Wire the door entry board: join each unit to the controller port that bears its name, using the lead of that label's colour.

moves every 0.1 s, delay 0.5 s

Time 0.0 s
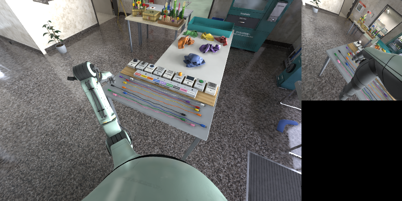C551 R430640388500600500511500599115t519487648i527625649m505626650r484626645e465640302

hold
B500500502
B501500508
B503500516
B504500523
R499500500 B505500530
B506500537
R499500499 B507500543
B508500549
R499500500 B509500554
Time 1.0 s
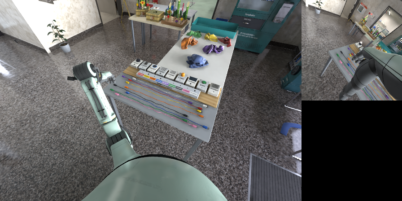C551 R430640388500600500511500599115t519487648i527625649m505626650r484626645e465640302

B510500558
B511501561
B511501563
B511501564
B511501565
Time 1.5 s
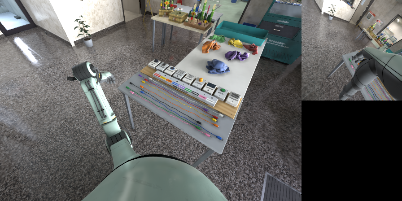C551 R430640387500600500511500599115t519487648i527625649m505626650r484626645e465640302

B511501566
B511501565
B510501562
B510501559
B510501556
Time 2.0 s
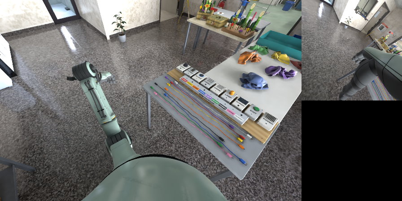C551 R430640387500600500511500599115t519487648i527625649m505626650r484626645e465640302

B509501552
B508501547
B507500541
B505500534
R501500500 B504500528
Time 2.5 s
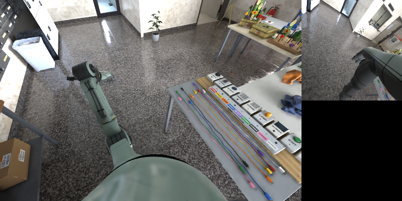C551 R430640387500600500511500599115t519487648i527625649m505626650r484626645e465640302

B504500521
R501500500 B503500514
R502500501
B504500501
B514500500
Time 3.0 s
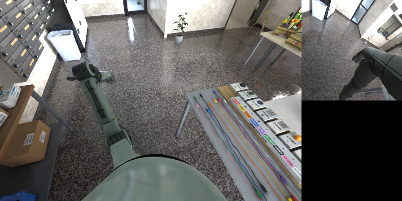C551 R430640387500600500511500599115t519487648i527625649m505626650r484626645e465640302

B527500500
B537500500
B546500499
B551500499
B554500500
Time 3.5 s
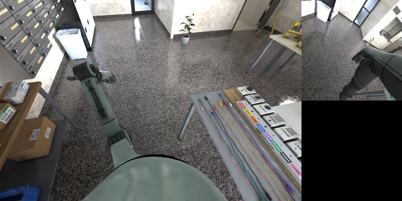C550 R431640388500600500511500599115t519487648i527625649m505626650r484626645e466640303

B554500500
B552500500
B546500500
B538500500
B528500500
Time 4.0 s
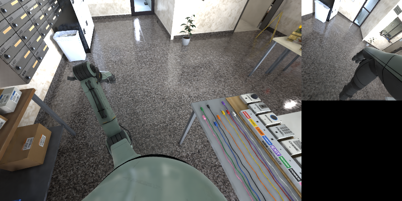C551 R430640388500600500511500599115t519487648i527625649m505626650r484626645e465640302

B517500500
hold
B501500497
B500500492
B501500485
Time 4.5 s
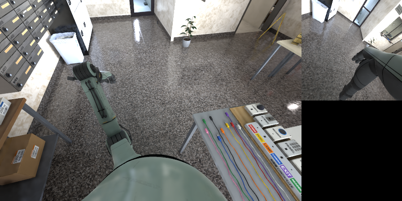C551 R430641387500600500511501599115t519487648i527625649m505626650r484626645e465640301

B502500479
B504500474
R501500500 B504500469
B504500464
R501499500 B504500459
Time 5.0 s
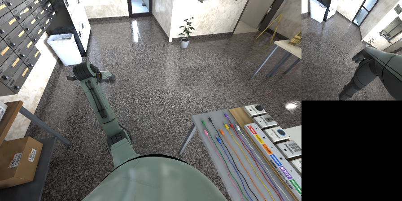C551 R430640388500600500511500599115t519487648i527625649m505626650r484626645e466640302

B505500455
R501500501 B506500451
B507500447
B507500443
R501500500 B507500440
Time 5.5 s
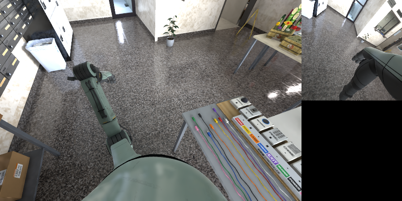C551 R431640388500600500511500599115t519487648i527625649m505626650r484626645e466640302

B507500438
B507500435
B507500434
B508500432
B508500432
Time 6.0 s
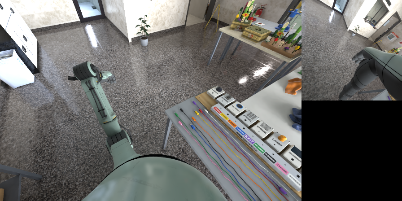C551 R431640388500600500511500599115t519487648i527625649m505626650r484626645e466640302

B508500431
B508500431
B508500431
B508500433
B508500435
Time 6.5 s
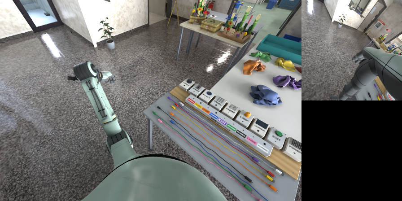C551 R431640388500600500511500599115t519487648i527625649m505626650r484626645e466640302

B508500436
B507500438
B507500442
B507500446
B506500449
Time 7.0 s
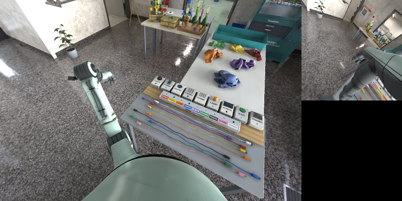C551 R431640388500600500511500599115t519487648i527625649m505626650r484626645e466640302

B505500453
B505500458
B505500463
R499500499 B504500467
B503500473
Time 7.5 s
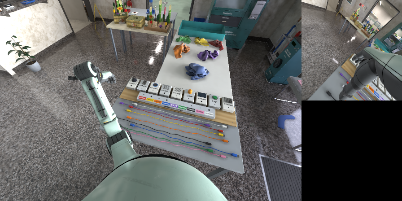C551 R431640388500600500511500599115t519487648i527625649m505626650r484626645e466640302

B503500479
B502500484
R499500500 B501500489
hold
R499499499
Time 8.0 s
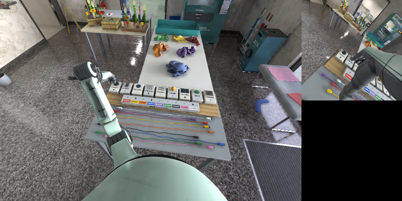C551 R431641388500600500511500599115t519487648i527625649m505626650r484626645e466640302

hold
hold
hold
hold
Ri499500500m500497500
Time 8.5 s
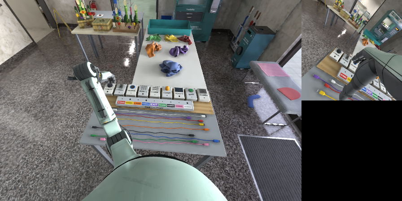C551 R430640388500600500511500599115t519487648i527625649m505626650r484626645e465640302

Ri497500500m500477497r500485501
Ri495500500m501444479r500454492
Ri494500499m502436451r502429461
Rm502457447r503443442
Rm502485465r503474451
Rm501497487r501495476
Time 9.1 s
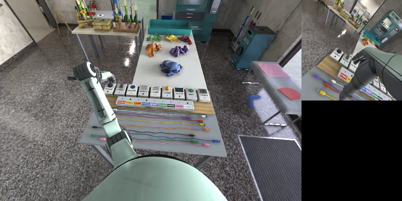C551 R430640388500600500511500599115t519487648i526625649m505618649r484622646e465640302

Rm500499496r500499492
Rr500500494
R500502500m500500499r500501496
R500507500e500508500
R500514500e500515500
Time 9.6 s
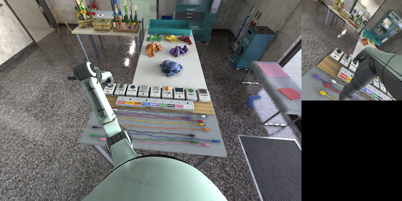C551 R430640388500600500511500599080t520487647i520620650m508553591r487548585e465640302

R500520500e500520500
R500525500e501522498
R500524500e501522498
R500520500e500520500
R500520500e500521500
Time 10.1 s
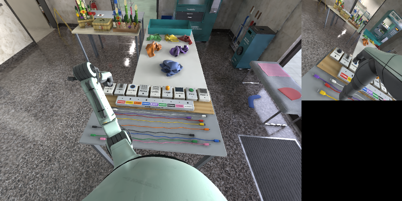C551 R430641388500600500511500599080t520487647i520620650m508552590r487549580e465640302

R500520500e500521500
R500520500e500520500
R500519500e500519500
R500518500e500519500
R500519500e500520500
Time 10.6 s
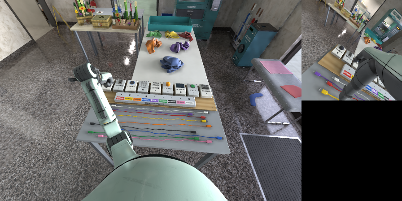C551 R430642388500600500511500599080t520487647i520620650m508552590r487549580e466640301

R500520500e500520500
R501520500e500520500
R501516500e499519501
R500510500e498514503
hold
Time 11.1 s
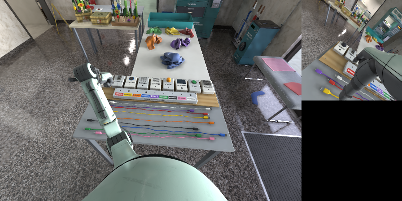C551 R430642388500600500511500599080t520487647i520620650m508552590r487549580e466640301

hold
hold
hold
hold
R503504491501500504500t500502501i499499500
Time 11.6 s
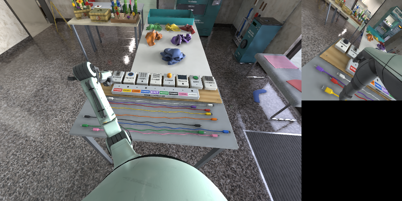C551 R430640388500600500511500599080t520487647i520620650m508552590r487549580e465639302

R506507481502501508500t500505501i499496500
R509510473501502512500t500508501i500494500
R510513470499503516500t500510501i500494499
R511517469497504517500t500509500i500498498
R511518470495505517500t500506499
R510519470495504517500t500506499i500498499
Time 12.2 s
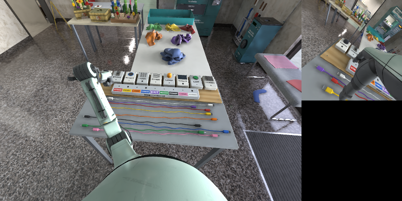C551 R431641385496600501511499599078t520488648i520617651m508552590r487549580e469644298

R509521472496504517500t500508500i500494500
R507522476496504516500t500509499i500490495
R505522480497503513500t500509494i500489489
R502520488499501507500t500510487i501490485
R500516494t501510484i502492486
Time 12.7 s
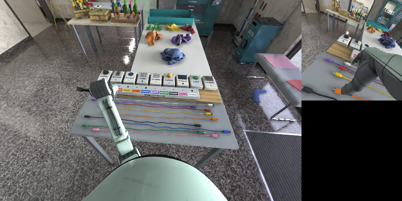C551 R435649368466594499518507598060t520501649i520609650m508552590r487549580e482657282

R499510498t501507487i502492491
R499505499t502506492i502491496
R500502499t501508496i501490499
Rt501510498i501495500
Ri500495500
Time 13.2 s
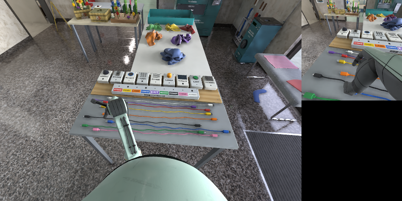C551 R437660358446584498520515597036t520517640i521592636m508552590r487549580e492664266

Rt500506500i500496500
Rt500501501i500499500
Rt500502499i501494498m500500498r500500498
Rt500498500i500499500m500501500r500499500
Rt500501500m500500501r500500501
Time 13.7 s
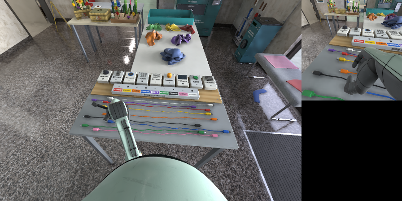C551 R437662357447584498520515597017t522530628i523580630m508552590r487549580e492664265

R499501501t500503500i500498500m500500501r500500501
R494504502500500501500t500501500i500501500
R488507503t500501500i500499500
R486508503t500501500i500502500
R486509503500501500500
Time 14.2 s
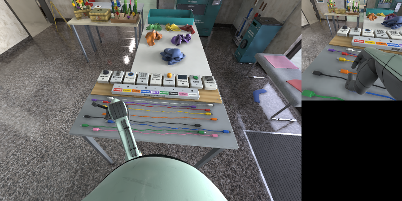C551 R437662357447585498520515597011t522533628i524575630m508553589r487548579e492664265

R491510502
R495511501501500500500
R499508502505500500500
R500505503508500500500
R500505504510500500500
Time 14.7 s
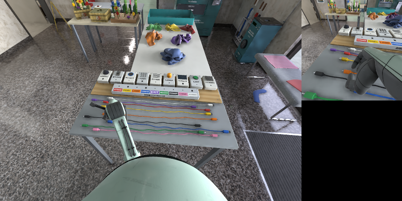C551 R432665359446584497520516597009t522536629i524576630m508552589r487548580e491664265

R500505504509500500500
R500504503505500500500
R500503501502500501500t500503500i500497500
Rt500505500i500496500
R500503501i500496500
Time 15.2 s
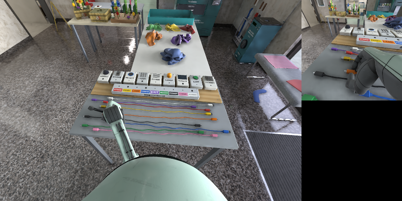C551 R429669360447584505520507598009t522536628i524576630m508552589r487548579e492665260

Ri500496500
Ri500496500
Rt499502500i500496500
Rt499500499i500499499
Rt500503498i501496498m500500497r500501498
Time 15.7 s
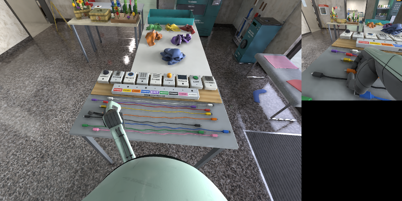C551 R429670361447584512520499598004t523539628i524574630m508552589r486548579e493665258

Rt500505498i501495498m500500496r500500496
R500503500m500500496
Rm500500496r500500496
Ri501495498m500500496r500500497
Rm500500496r500500497
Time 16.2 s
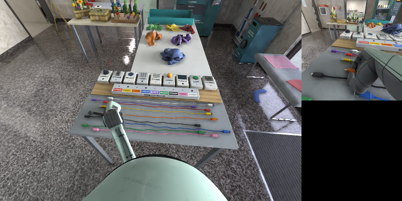C551 R430670362447584512521499598002t523540628i524570630m508552589r486548579e493665258

Rm500500496r500501497
hold
R500500500500500500500t500505498m500500497r500501497
hold
Rm500501497r500501497
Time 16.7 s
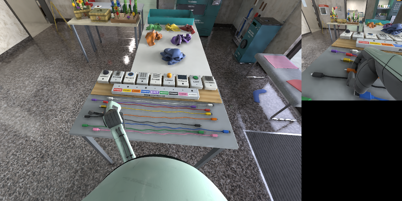C551 R430670362447584511520500598001t523541628i525569630m508553582r486548574e493665258

hold
R500500500
Rr500501499
hold
hold
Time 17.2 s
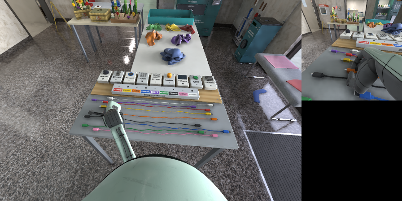C551 R430670361447584511520500598001t523541628i525569630m508553578r486550570e493665258

hold
Rt500502499i500499499m500500503r500499503
Rt499498500i499504500m500498509r500497508
Rt500496500i499507500m500500510r500498507
Rt500495500i499506500m500500507r500499506
Rt500496501r500500504
R500499500t500497501m500500503r500500505
R500494500t499498501r500500505
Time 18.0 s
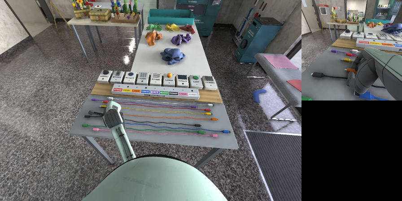C551 R430670361447584511520500598002t523541628i524571630m508553580r486550571e494665258

R503488500m500500502r500500505
R513485498t500501500r500500501
R521487496m500500501r500500499
R516492496r500500498
R506497499
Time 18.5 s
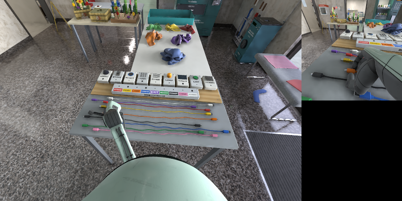C551 R430668361447584511520500598010t522535629i523577630m508553588r486548580e493665258

R501500500
R500500500
hold
hold
hold
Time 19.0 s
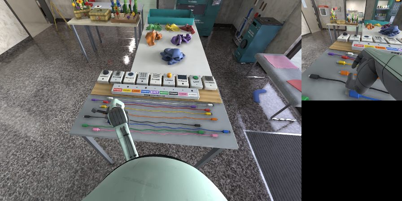C551 R436663360446584511520500598009t522536629i523577630m508553589r486548580e494665258

R494503502500499500500
R488507504499498500500
R486509505499497500500
R487509504500497500500
R491512502
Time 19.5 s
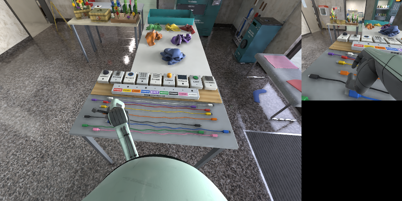C551 R436663360447584511520500598009t522536629i523577630m508553589r486548580e495665258

R495513501
R499509500
hold
Rt500502500i501497500
R500503500t500504500i501495500
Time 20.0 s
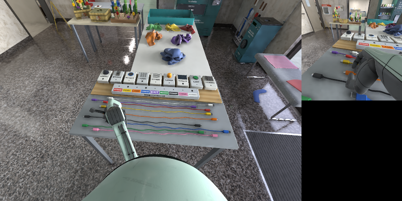C551 R430668362446584508516501599009t522536629i523577630m508553589r486548580e493665260

hold
Rt499503500i500495500
Ri500495500
Ri500495500
Rt499500499i500498499
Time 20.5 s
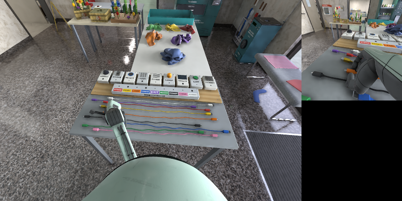C551 R430670362447584509516500599007t523538629i524574630m508553589r486548580e493665259

Rt500503498i501496498m500500498r500500497
Rt500506498i501494497m500499496r500500496
hold
Rm500500496r500500496
Rm500500496
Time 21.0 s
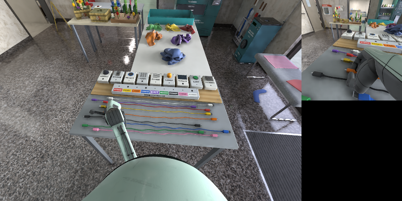C551 R430670362447584509516500599002t523540629i524569631m508553589r486548580e493665259

Rm500500496r500500497
Rm500500496r500501497
hold
R502499500500500499500t501509496i502491496m500501497r500501497
R505492501500500498500t501515493i503487493r500501497
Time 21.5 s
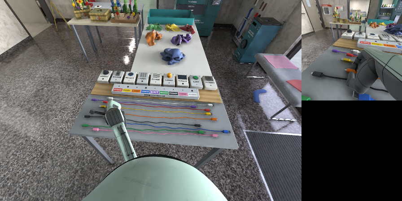C551 R430670362446584509516500599001t523540628i524568630m508552584r486549574e493665259

R509485505499500494500m500501498
R513480510499500487500t501510496i501491496m500501497r500501498
R515479514499500483500t501508496i499492496r500501498
R515482515498500481500t501510495i499491495
R515484517498500481500t501512494i500489494
